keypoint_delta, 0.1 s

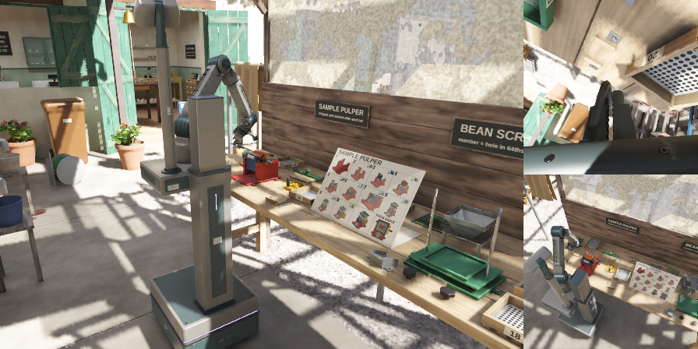R -162 511 2187, -42 72 55, -42 38 -83, 4. Base. Camera 652, 0 31 95, 100 0 0

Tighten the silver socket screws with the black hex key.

R481521551486500492481486501
